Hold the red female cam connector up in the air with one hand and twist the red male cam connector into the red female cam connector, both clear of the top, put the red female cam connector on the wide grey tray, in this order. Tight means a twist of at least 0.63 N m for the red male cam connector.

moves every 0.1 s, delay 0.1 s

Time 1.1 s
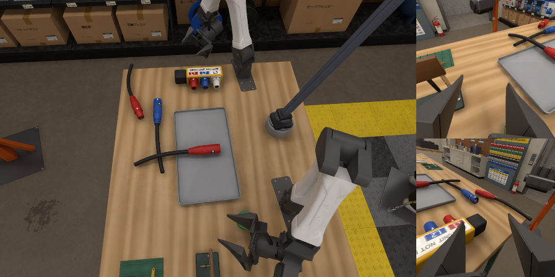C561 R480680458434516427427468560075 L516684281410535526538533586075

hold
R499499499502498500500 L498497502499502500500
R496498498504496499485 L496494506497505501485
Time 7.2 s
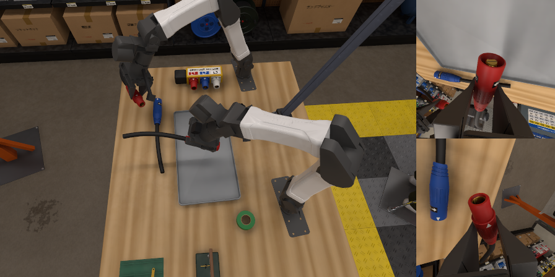C561 R436681395455589495425459448034 L499683354445579528478518404034

R515451480485486513500 L485445505501509535500
R514451479485486513500 L487443507502509535500
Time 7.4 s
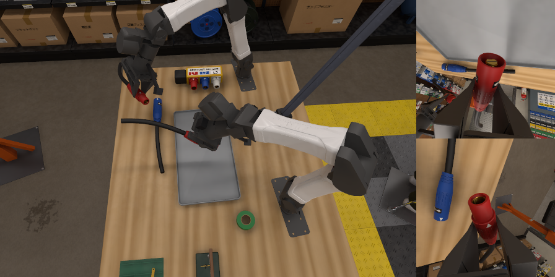C561 R441675392454587483431453445034 L498677354434569530468511406034

R516452477483486513500 L490441508502509535500
R517453475482486512500 L492440509502509535500
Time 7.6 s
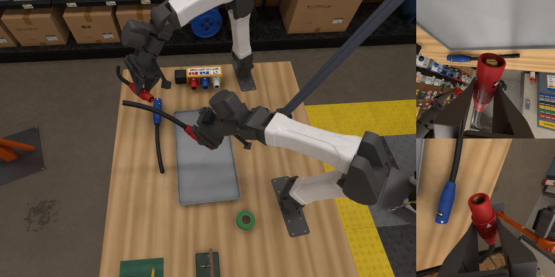C561 R447668388453583469439444443034 L497669353423554534459498409034

R518454474481486512500 L496440510502509535500
R519453473480485512500 L500438511502509535500
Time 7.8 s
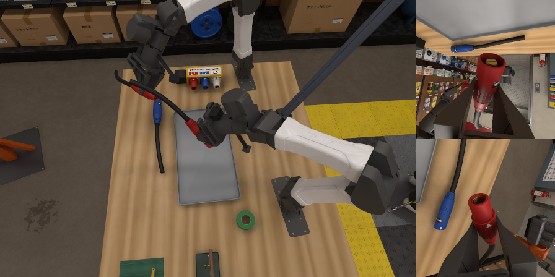C561 R452663384455578456446437444034 L497663354417542538454487412034

R519453473480485512500 L503437512502509534500
R521452472479485511500 L504436512502509534500
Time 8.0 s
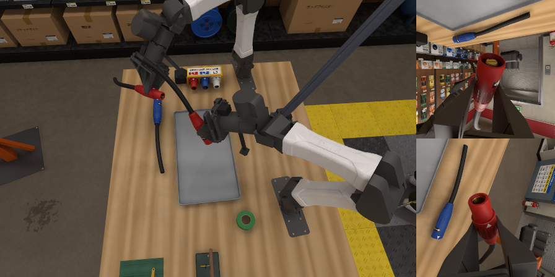C561 R455660380457573447451432446034 L498658355415532541451478416034

R522451472478484511500 L506437512502508534500
R524450473478484512500 L509438511502508534500
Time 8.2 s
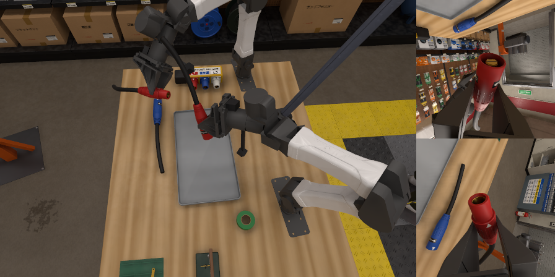C561 R460655376461566436457425449034 L500652357413519546450464421034

R525450476478483512500 L512439510502507533500
R527450477478483512500 L515438509502507533500
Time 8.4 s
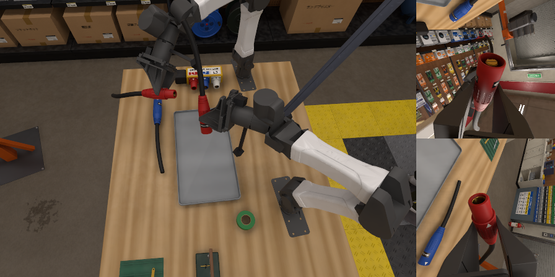C561 R466650371467558425462419454034 L501646359414506551453451427034

R528450478478483511500 L517438508503506532500
R530450479478483511500 L519438506504506533500
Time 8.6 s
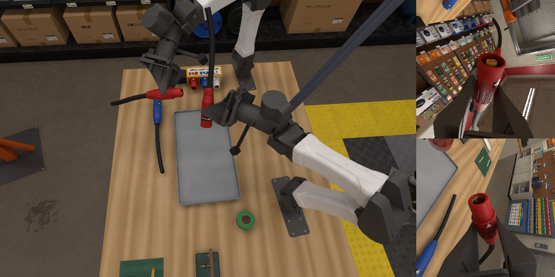C561 R471645368474548416469414460034 L504640361417495556458438433034

R530449480478482511500 L521438505504505533500
R530449482478482512500 L524439505504505533500
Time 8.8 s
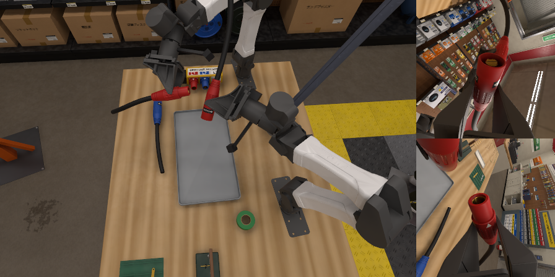C561 R477640364482538409473409467034 L507634364422484561467428439034

R531449485479482512500 L527440504504504532500
R533451488480482511500 L528443503505503532500
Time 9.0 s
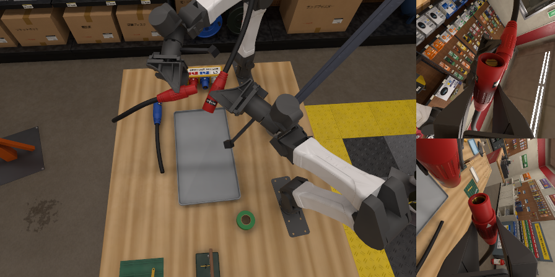C561 R482634360491528404478406475034 L510628366429473565479420444034

R534454489481481511500 L530446502505503532500
R535457490481482511500 L532449501505502532500
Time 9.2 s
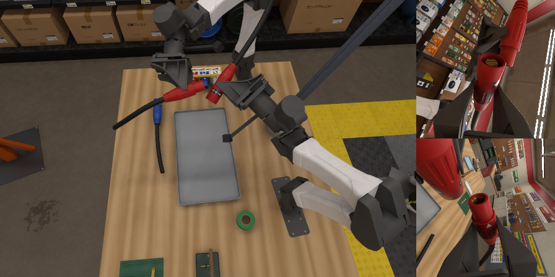C561 R488628357501518402482403482034 L515622369436464568493415448034

R535459492482482511500 L534450500505501532500
R534459495482483511500 L535452499506501531500
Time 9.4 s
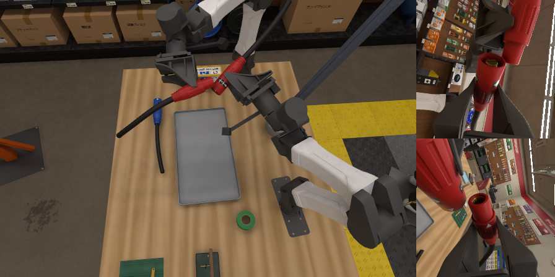C561 R493623355512509401486402489034 L520617371446456571509412453034

R531462498484485511500 L533456495508500528500
R526466499486488511500 L528461492509500524500
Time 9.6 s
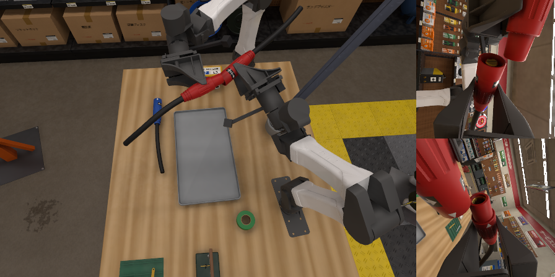C561 R500618353523502403488401496034 L526613374456450574525414456034

R521470500488491510500 L522466489510500518500
R515475501489494509500 L516469486510500513500
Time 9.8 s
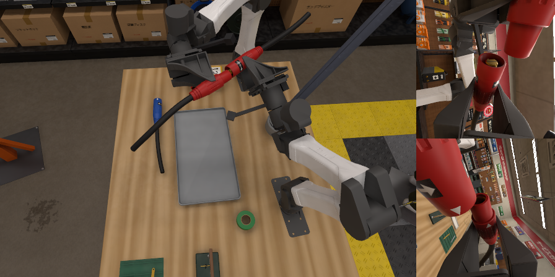C561 R504615352531497405491400500034 L531610376464445575537418458034

R510480503 L511472485
L508474484
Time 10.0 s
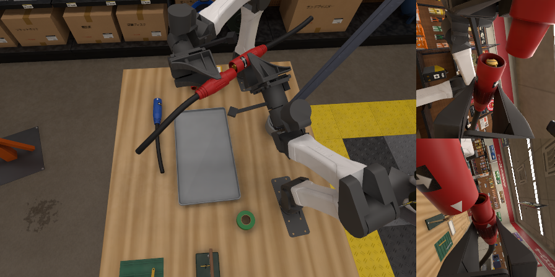C561 R507613352536494407492400503034 L533609377468443576543420458034

L506475483512500504500
hold
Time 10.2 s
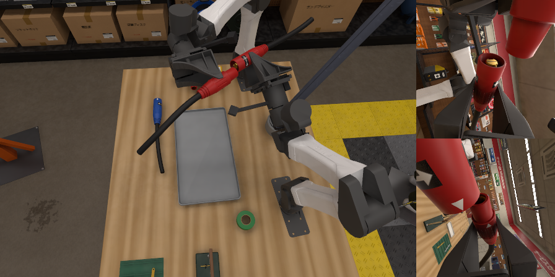C561 R507613352537494407492400504034 L533609377469443576544420459034

R504484503
L506474482
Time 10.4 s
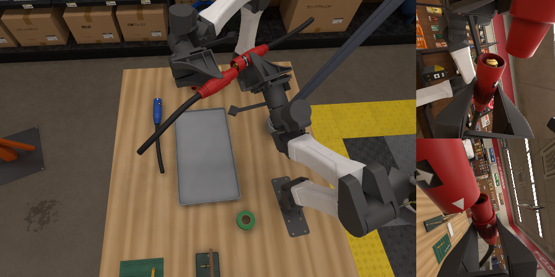C561 R507613352537494407492400504034 L533609377469443576544421458034

L507472477514500504500
L509470472517501504500
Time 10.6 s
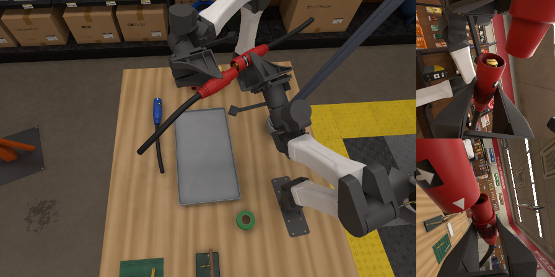C561 R507613352537494407492400504034 L533608377469443576544421458034

L509469468519501503500
L510469468519501503500
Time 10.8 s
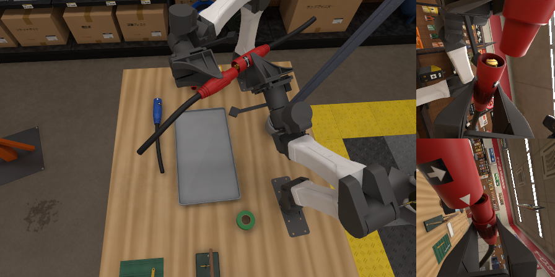C561 R507613352537494407492400504034 L534607374470439573544423454034

L508470469518500503500
L507473473
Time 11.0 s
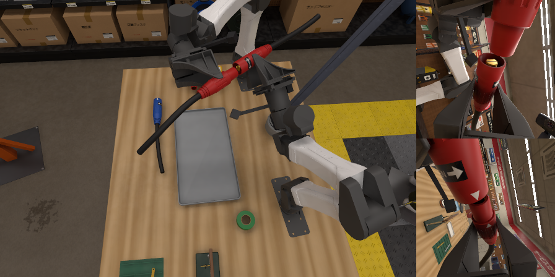C561 R507613352537494407492400504034 L535606372470436570545425451034

L506476478513501503500
hold
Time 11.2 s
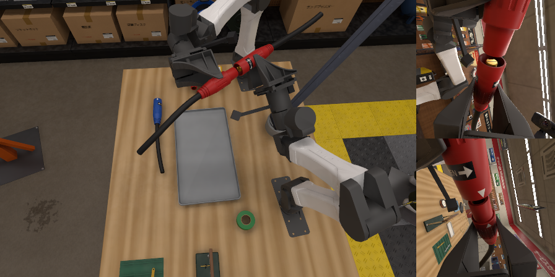C561 R507613352537494407492400504034 L535605370470434569545427449034

hold
hold
L503480481
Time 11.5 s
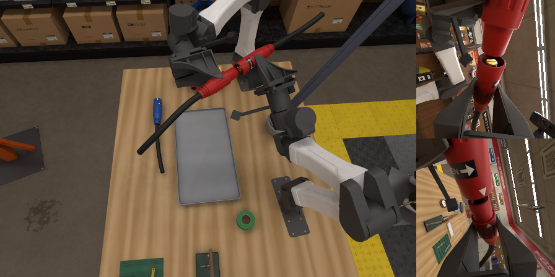C561 R507613352537494407492400504034 L535605370470434569545427449034

R504483503 L500481479510500503500
L498480477
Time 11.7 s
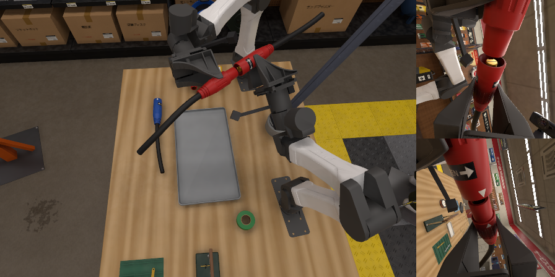C561 R507613352537494407492400504034 L534605370470434569544427449034

L498478476
R506483504493499507500 L496478473511499504500
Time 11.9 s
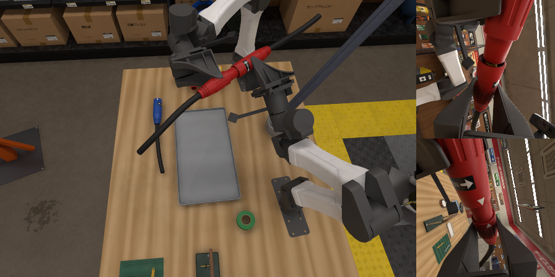C561 R507613352537494407492400504034 L533605369470434569544426449034

R509483506493497508500 L493479469511497503500
R515481510492494509500 L487480464513494502500
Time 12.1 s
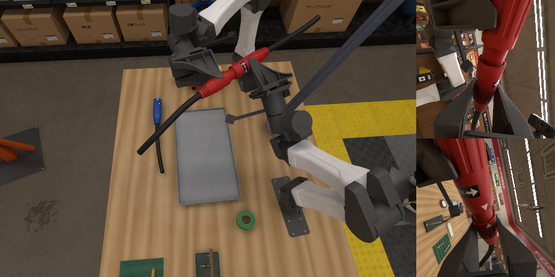C561 R507613352537494407492400504034 L531605367470434569545426449034

R521480513492492511500 L483479460514491501500
R524481514492490511500 L480477459514487498500
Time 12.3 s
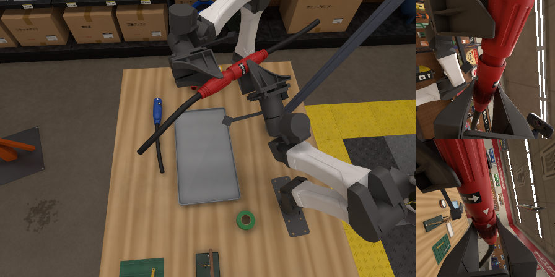C561 R507612352537493407493400504034 L530605366473434570545427448034

R528481516493488511500 L480475460513485496500
L482474461512485495500
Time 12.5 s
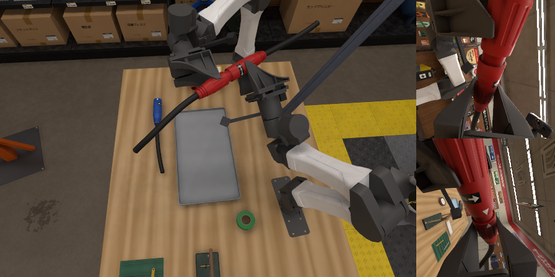C561 R506612351536493407493400504034 L529605365473435571544426449034

L483473462512485495500
L485472463512486496500
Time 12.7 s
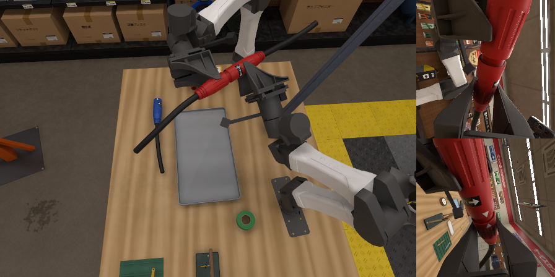C561 R507613352538494407493400503034 L527605364468438571543423452034

L490471466512489497500
L490471466512489497500
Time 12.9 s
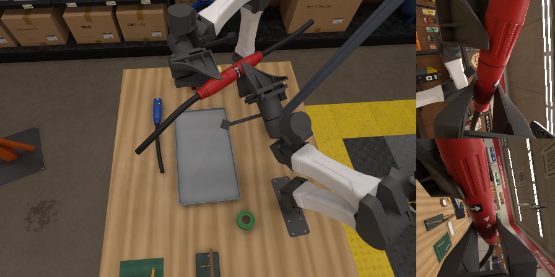C561 R507613352537494407493400503034 L527605365466441573541421455034

L490470467511488497500
L489468468509488495500
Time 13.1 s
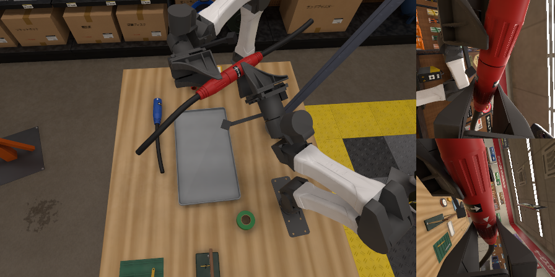C561 R507613352537494407493400503034 L527605365465443574539419456034

L488467469508488494500
L489467468510488497500
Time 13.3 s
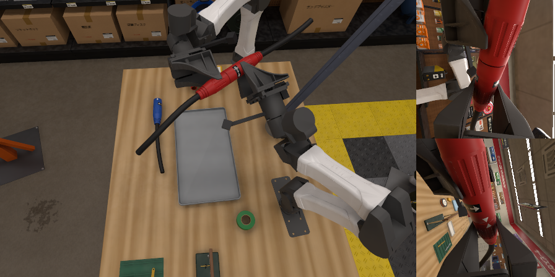C561 R507613352537494407492400503034 L527605365463448577536416460034

R529479516491488512500
hold
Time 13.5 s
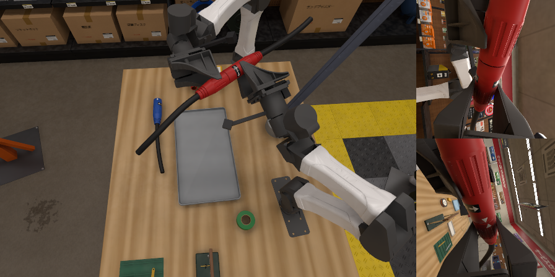C561 R507613352537494407492400503034 L526605365462451579533413463034

hold
hold
R530480517493487513500 L490469467511487499500
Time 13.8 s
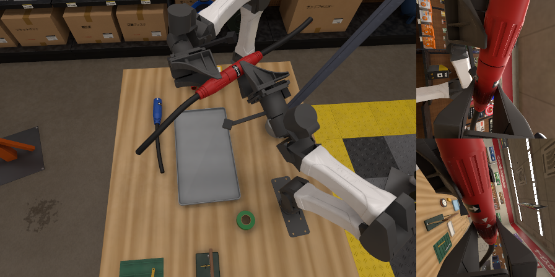C561 R507612352537494407492400503034 L526605365462451579534413463034

R530481517495487514500 L490470469508487497500
R528483515498489515500 L492471473505488495500
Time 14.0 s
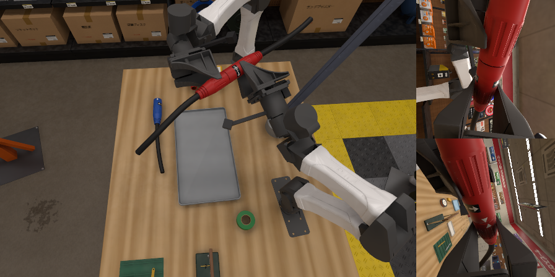C561 R507612352537496407493400502034 L526605366461455580531412465034

R525486513499491514500 L494472478502491494500
R521488510499492513500 L496472482500493493500
